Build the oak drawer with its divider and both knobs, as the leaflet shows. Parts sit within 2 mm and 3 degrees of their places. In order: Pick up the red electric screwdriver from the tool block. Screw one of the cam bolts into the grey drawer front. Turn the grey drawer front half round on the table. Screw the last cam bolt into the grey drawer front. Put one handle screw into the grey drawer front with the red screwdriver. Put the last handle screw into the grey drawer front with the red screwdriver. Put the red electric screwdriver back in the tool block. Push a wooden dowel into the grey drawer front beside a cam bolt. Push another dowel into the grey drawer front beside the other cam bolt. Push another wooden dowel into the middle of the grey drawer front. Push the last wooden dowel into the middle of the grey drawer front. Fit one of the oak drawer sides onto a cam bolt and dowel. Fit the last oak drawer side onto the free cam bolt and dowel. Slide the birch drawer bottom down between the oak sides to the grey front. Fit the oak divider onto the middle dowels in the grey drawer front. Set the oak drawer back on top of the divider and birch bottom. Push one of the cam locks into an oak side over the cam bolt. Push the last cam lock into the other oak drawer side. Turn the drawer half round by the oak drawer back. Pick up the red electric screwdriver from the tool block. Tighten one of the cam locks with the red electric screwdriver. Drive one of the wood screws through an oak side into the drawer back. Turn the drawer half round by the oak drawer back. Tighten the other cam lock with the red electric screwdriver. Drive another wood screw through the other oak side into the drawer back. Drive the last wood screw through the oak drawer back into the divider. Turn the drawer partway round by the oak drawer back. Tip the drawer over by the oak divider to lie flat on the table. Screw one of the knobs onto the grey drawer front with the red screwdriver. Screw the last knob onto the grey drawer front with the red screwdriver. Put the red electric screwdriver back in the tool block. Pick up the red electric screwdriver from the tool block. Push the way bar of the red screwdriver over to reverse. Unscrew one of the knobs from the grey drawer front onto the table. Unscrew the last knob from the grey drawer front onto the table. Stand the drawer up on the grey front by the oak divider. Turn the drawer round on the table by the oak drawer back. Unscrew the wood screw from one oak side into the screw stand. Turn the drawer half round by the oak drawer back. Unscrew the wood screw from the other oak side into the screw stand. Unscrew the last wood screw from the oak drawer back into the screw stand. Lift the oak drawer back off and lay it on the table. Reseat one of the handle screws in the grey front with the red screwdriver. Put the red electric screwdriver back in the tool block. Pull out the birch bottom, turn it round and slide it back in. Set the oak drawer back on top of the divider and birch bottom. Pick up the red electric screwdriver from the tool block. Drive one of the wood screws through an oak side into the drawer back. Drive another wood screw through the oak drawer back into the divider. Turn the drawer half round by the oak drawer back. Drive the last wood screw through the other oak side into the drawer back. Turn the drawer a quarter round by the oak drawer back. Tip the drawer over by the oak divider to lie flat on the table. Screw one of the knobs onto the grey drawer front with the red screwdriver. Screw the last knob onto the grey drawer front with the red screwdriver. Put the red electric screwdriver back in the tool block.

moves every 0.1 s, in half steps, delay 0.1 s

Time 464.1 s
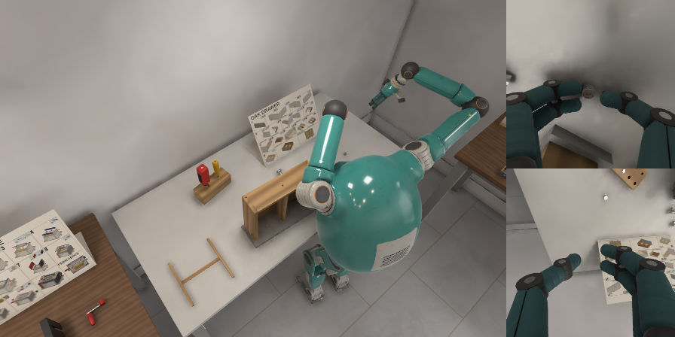C554 R643771546468593517425486435024t500479646i512521647m488520647e721733494 L573849483499600500594501465020t500519629i512482631m488482631e572717474

R500510500e500508500
R500506500e500508500 L500500500
R500508500
R500504500
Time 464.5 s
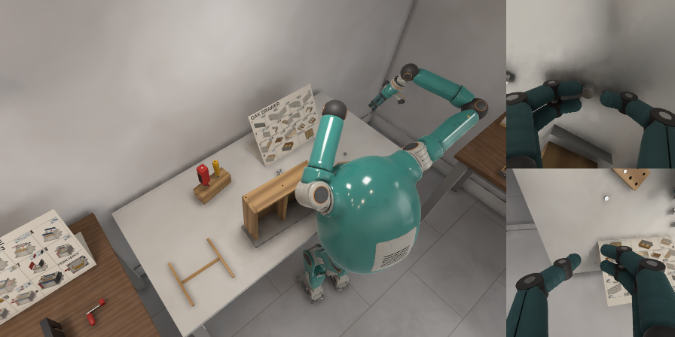C554 R643773546468593517425486435024t500479646i512521647m488520647e721735494 L573850483499600500594501465020t500519629i512482631m488482631e572717475

Re500504498 Le500500500
R500506500
hold
R500494500e503500497
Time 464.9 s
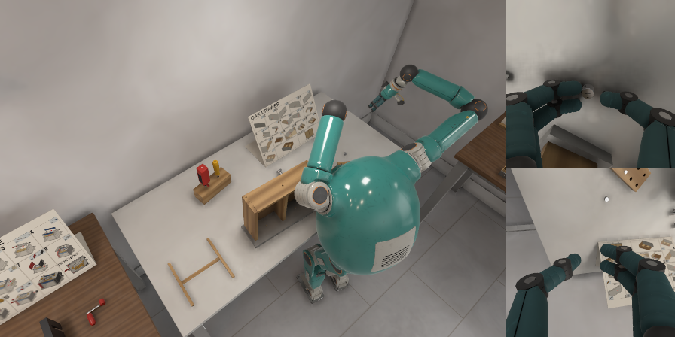C554 R643775545468593516425486435024t500479646i512521647m488520647e721736494 L573850483499600500594501465020t500519629i512482631m488482631e571718475

R500502498e502506500
Re502504500
hold
hold
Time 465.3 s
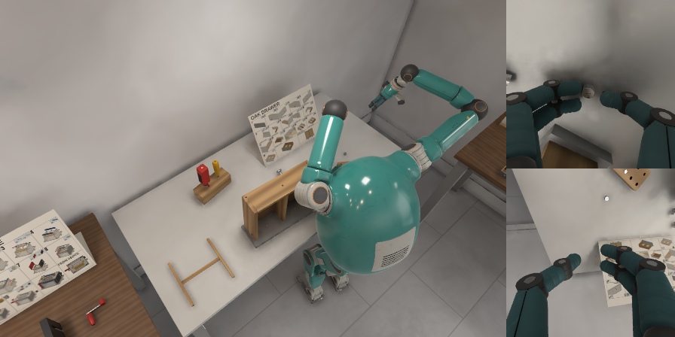C554 R643774545468593517425486435024t500479646i512521647m488520647e721736493 L573849483499600500594501465020t500519629i512482631m488482631e572717474

hold
L502502500
L502504500
hold
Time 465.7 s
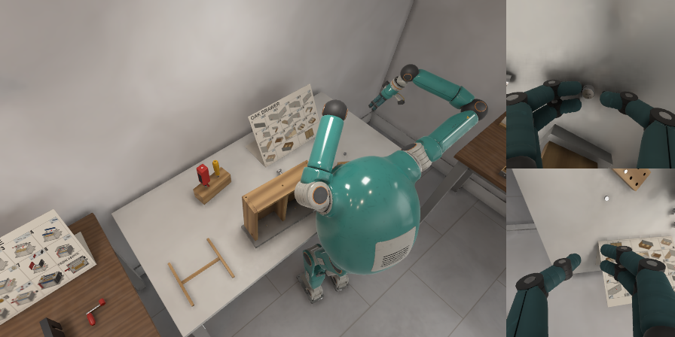C554 R643774545468593517425486435024t500479646i512521647m488520647e721736494 L573850483499600500594501465020t500519629i512482631m488482631e572717474

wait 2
L500502498
L500506498
L500508500
L500510500
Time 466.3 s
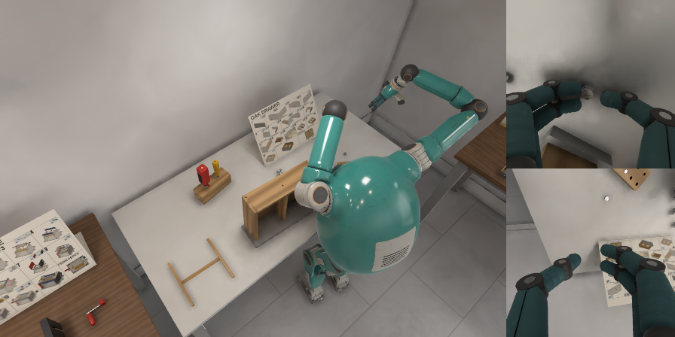C554 R643774545468593517425486435024t500479646i512521647m488520647e721736494 L573851483499600500594501465020t500519629i512482631m488482631e572718475

L500510500
L500510500
L500510502
L500500500
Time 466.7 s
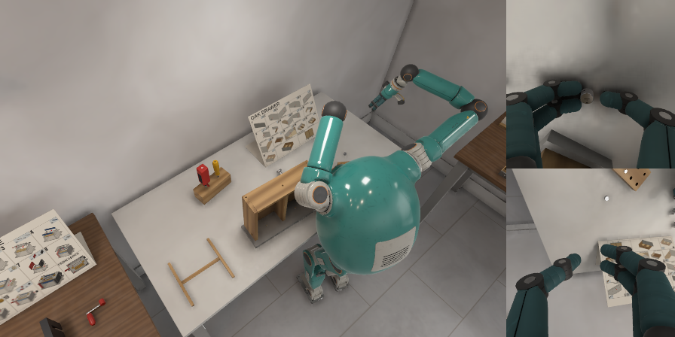C554 R643774545468593517425486435024t500479646i512521647m488520647e721736494 L573853483499600500594501465020t500519629i512482630m488482630e572720476

hold
hold
hold
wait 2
Lt500499501
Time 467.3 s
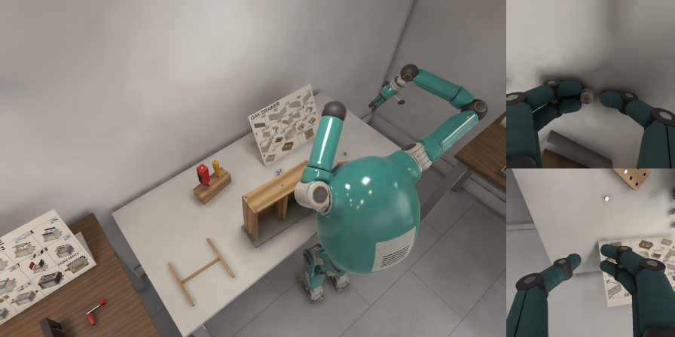C554 R643774545468593517425486435024t500479646i512521647m488520647e721736494 L573853483499600500594501465020t500520629i512482630m488482630e572720476

L500498500
L498496501
L498496501
L498496500
hold
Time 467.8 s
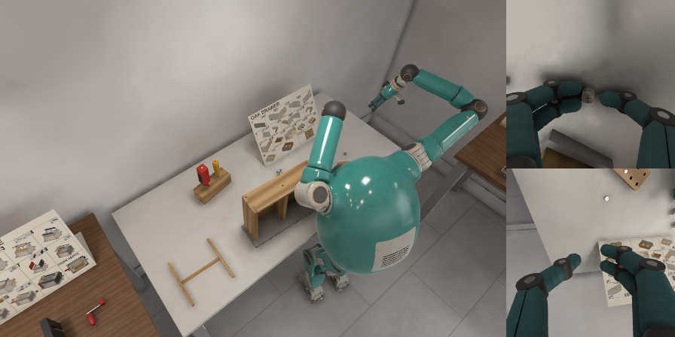C554 R643774545468593517425486435024t500479646i512521647m488520647e721736494 L573852483499600500594501465019t500519630i512482630m488482630e571719476

L500498500t500501499
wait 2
Lt500496500i500504500m500504500
Lt500495500i500505500m500505500
Li500505500m500505500
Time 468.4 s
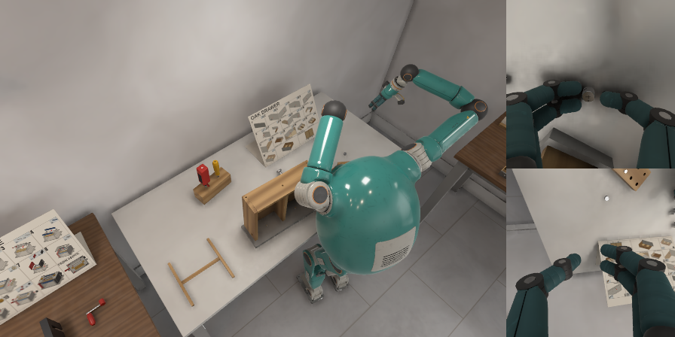C554 R643774545468593517425486435024t500479646i512521647m488520647e721736494 L573851483499600500594501465019t500519629i512482631m488483631e571719475

Lt500496500i500505500m500505500
Li500505500m500505500
Lt500497500i500505500m500505500
Lt500497500i500505500m500505500
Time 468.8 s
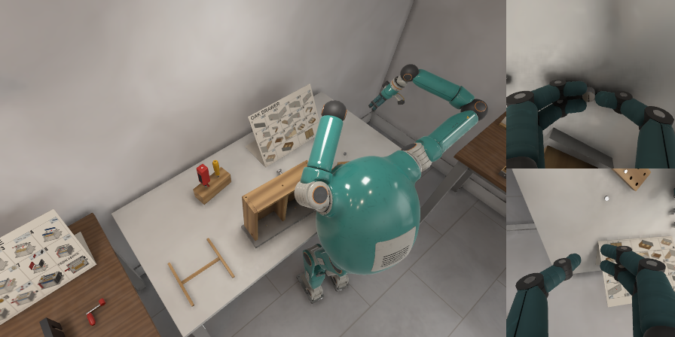C554 R643774545468593517425486435024t500479646i512521647m488520647e721736494 L573851483499600500594501465007t500513629i512489631m488489631e571719475

Lt500500499i500500499m500500499
Lt500499498i500501498m500501498
Lt500498498
Li500502499m500502499
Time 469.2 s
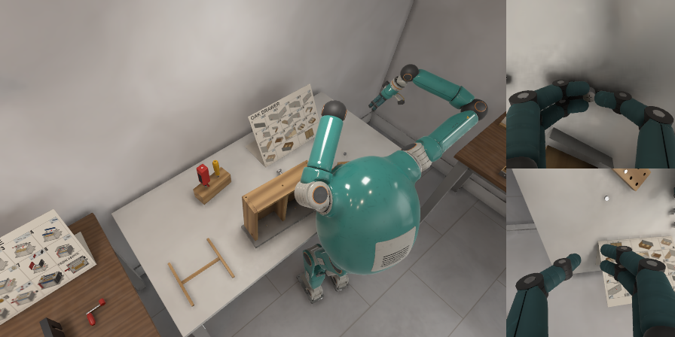C554 R643774545468593517425486435024t500479646i512521647m488520647e721736494 L573851483499600500594501465005t500513629i512490630m488491630e571719475

Li500502500
hold
hold
L500496500
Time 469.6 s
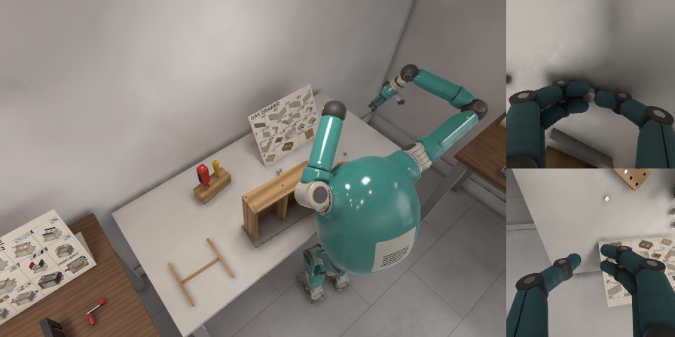C554 R643774545468593517425486435024t500479646i512521647m488520647e721736494 L573851483499600500594501465005t500513629i512491630m488491630e571719475

L500490500
L500482500
L500474500
L500470500
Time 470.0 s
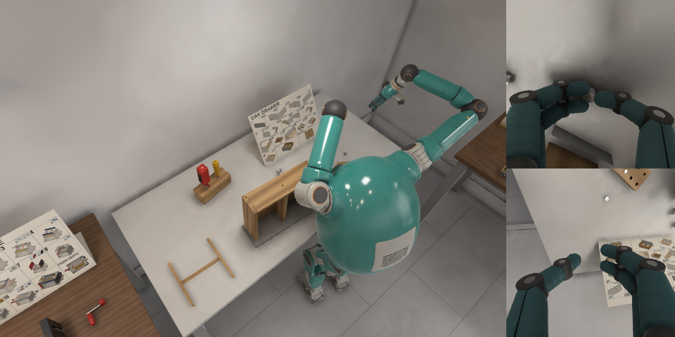C554 R643774545468593517425486435024t500479646i512521647m488520647e721736494 L573849483499600500594501465004t500513629i512491630m488491630e572717474

L502470500e511474480
L502478500
L500486500
hold
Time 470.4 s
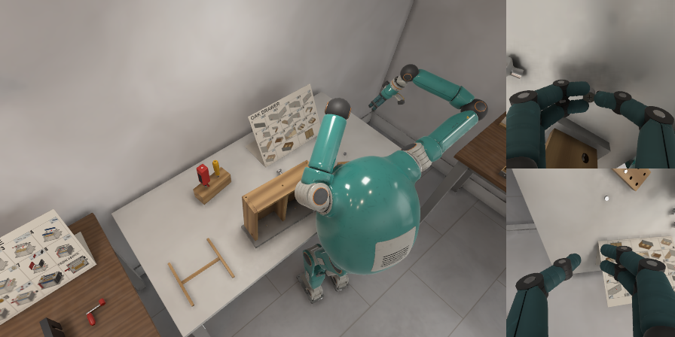C554 R643774545468593517425486435024t500479646i512521647m488520647e721736494 L573843483499600501594501465004t500513629i512491630m488491630e573711471

hold
hold
L502494500
L503484503
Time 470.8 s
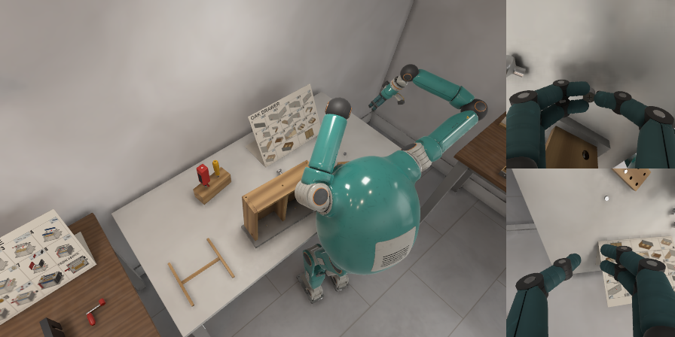C554 R643774545468593517425486435024t500479646i512521647m488520647e721736494 L573843483499600500594501465004t500513629i512491630m488491630e573711470

L507470504
L509460506
L510454509
L510454509
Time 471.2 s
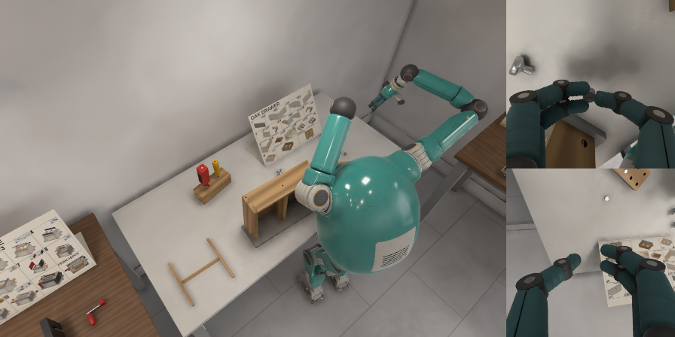C554 R643774545468593517425486435024t500479646i512521647m488520647e721736494 L574837484499600500594501465004t500513629i512491630m488491630e576706466

L507464506
L503480503
L501492502
hold
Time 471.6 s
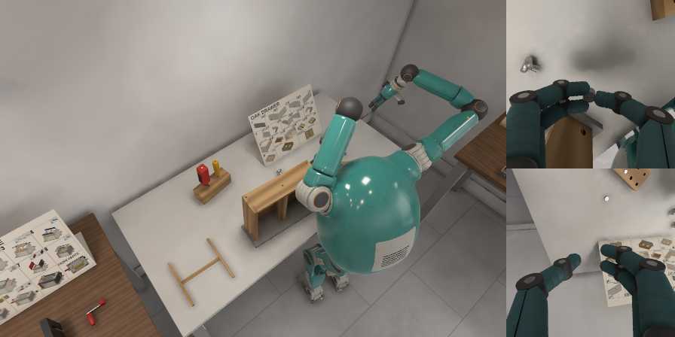C554 R643774545468593517425486435024t500479646i512521647m488520647e721736494 L576829485499600500594501465004t500513629i512491630m488491630e579701459

hold
L500500500
hold
L498498510506500501500
L495498521512500503500
L489496537519500505500
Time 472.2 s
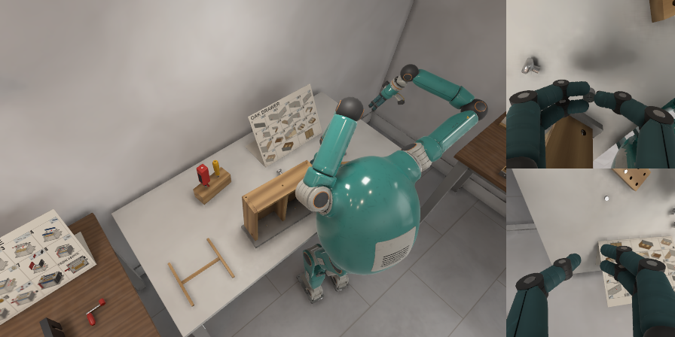C554 R643774545468593517425486435024t500479646i512521647m488520647e721736494 L576829486499600502594502465004t500513629i512491630m488491630e579701459

L486494552527500508500
L483488562533500510500
L482484568537500511500
L483480566535500510500i500502499m500502500
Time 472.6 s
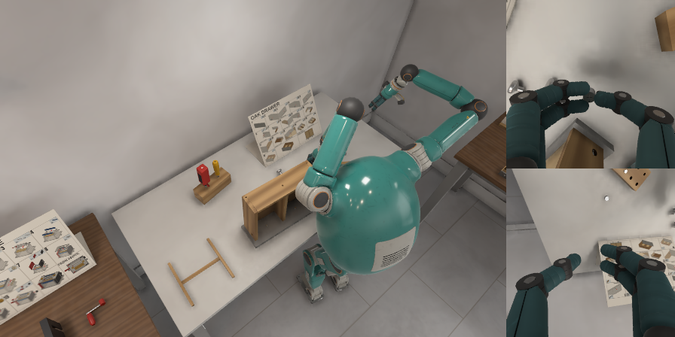C554 R643774545468593517425486435024t500479646i512521647m488520647e721736494 L573827497494598520593513466004t500513629i512491630m488491630e580700459

L483476562535500508500e480496508
L488470559535500508500e467492511
L493464558533498508500e465492510
L508454555526496504500e478486497
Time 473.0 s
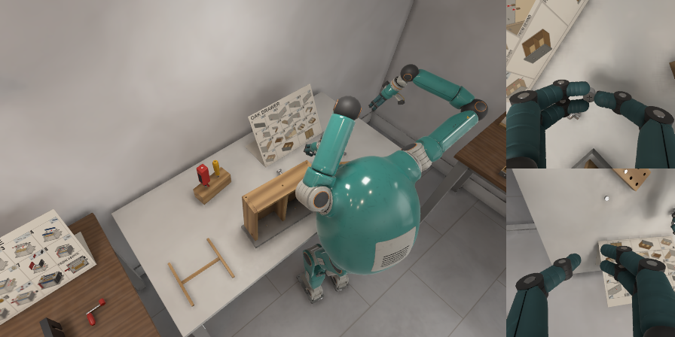C554 R643774545468593517425486435024t500479646i512521647m488520647e721736494 L570822511488589544592527472004t500513629i512491630m488491631e576700460

L520448546519492498500e493480484
L518450527507490497500e506478473
L508456510496490499500e493474476
L504462501490490500500e468474486
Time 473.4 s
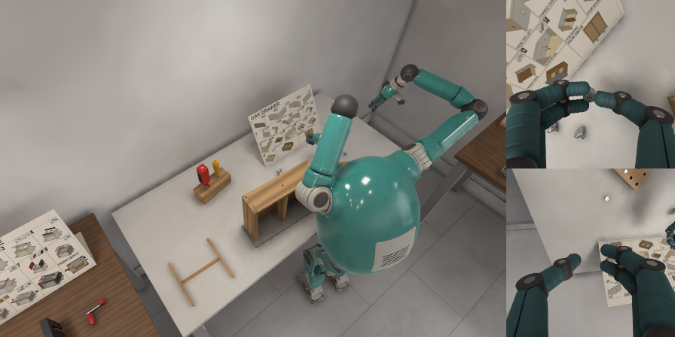C554 R643774545468593517425486435024t500479646i512521647m488520647e721736494 L572811521484582555593531481004t500513629i512491630m488491631e574696457

L496464489482492500500e433472497
L491470475474494498500e395480510
L489470467468498497500e369490516
L491472461464500494500e360506519
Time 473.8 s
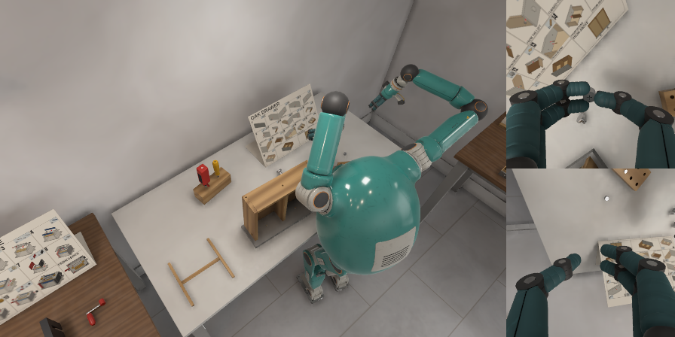C554 R643774545468593517425486435024t500479646i512521647m488520647e721736494 L572803518481588544594529483004t500513629i512491630m488491631e561691456

L494470457465504490500e369518515
L498470456466510488500e381526509
L500468457468512486500e405526502
L500472457468512486500
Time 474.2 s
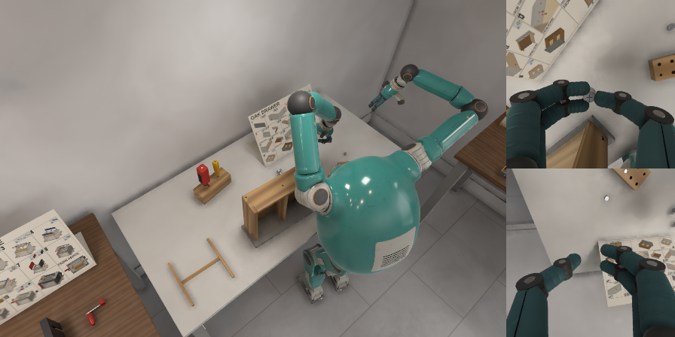C554 R643774545468593517425486435024t500479646i512521647m488520647e721736494 L571797509489597521595517474004t500513629i512491630m488491631e533693459

L502474466474510488500
L502484476481506492500
L501492488489502495500
hold
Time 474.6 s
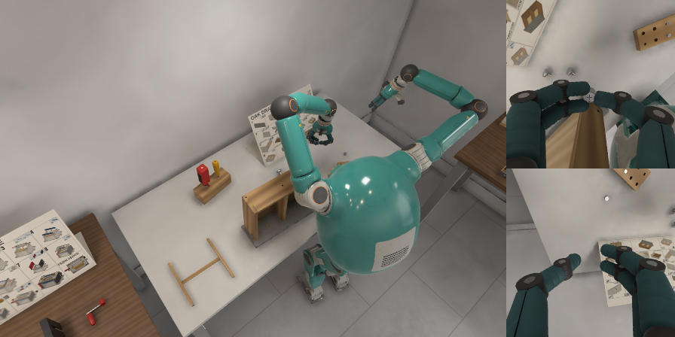C554 R643774545468593517425486435024t500479646i512521647m488520647e721736494 L571792501498600502594503465004t500513629i512491630m488491631e521697459

L500500500
hold
hold
L500492500
L500476500t500498500i500503498m500503498
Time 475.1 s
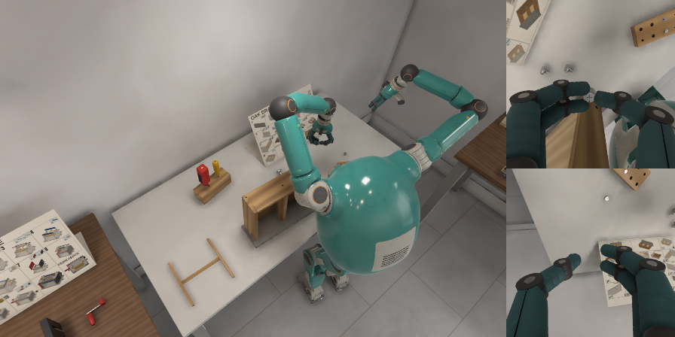C554 R643774545468593517425486435024t500479646i512521647m488520647e721736494 L571791500499600500594501465004t500513629i512491630m488491631e520698459

L500450502
L500424502
L500410500e498474467
L502410500e491484475
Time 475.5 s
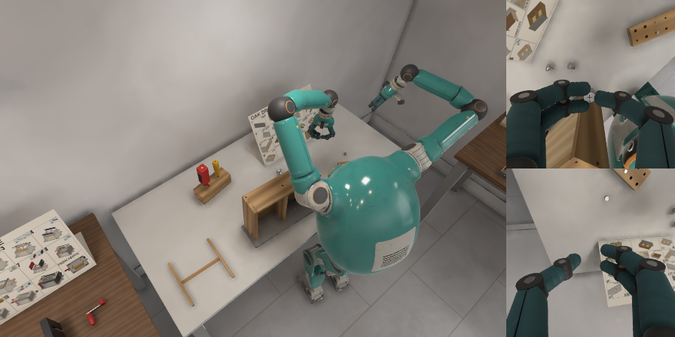C554 R643774545468593517425486435024t500479646i512521647m488520647e721736494 L571779500499600500594501465004t500513630i512492630m488492630e519695455

L502426500e487496487
L498448501
L498472500
hold
